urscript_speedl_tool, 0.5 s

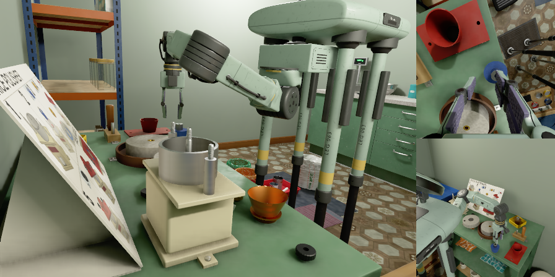R -123 183 1016, 0 100 0, 99 0 12, 40. Base. Camera 1135, 1 26 97, 100 -5 0

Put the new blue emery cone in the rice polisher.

speedl(in_tool([0.001, 0.010, 0.006, 0.01, 0.00, 0.05]), a=5)
rq_move(170)
set_base([0.000, 0.000, 0.000])
